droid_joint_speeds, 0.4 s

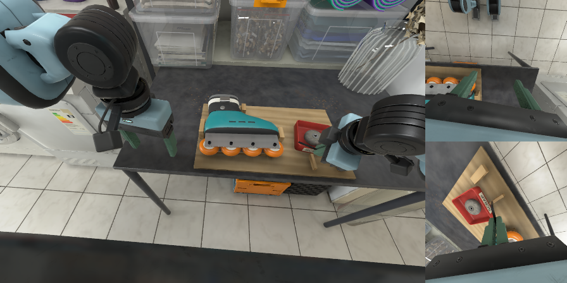R joints 108 62 -79 132 61 -87 2, 476 -268 829, 39 -5 -92, -84 39 -37, 4. L joints 135 42 -92 124 101 -90 72, 410 150 902, -1 -1 -100, 17 98 -1, 80. Torso joints 317. Base. Camera 215 5 1207, 58 4 -81, 7 -100 0

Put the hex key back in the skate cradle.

[-0.56, 0.63, -0.28, 0.36, -1.69, 0.94, -0.14, 1.00, 0.00, 0.00, 0.00, 0.00, 0.00, 0.00, 0.00, 0.27, 0.000, 0.000, 0.000, 0.000]
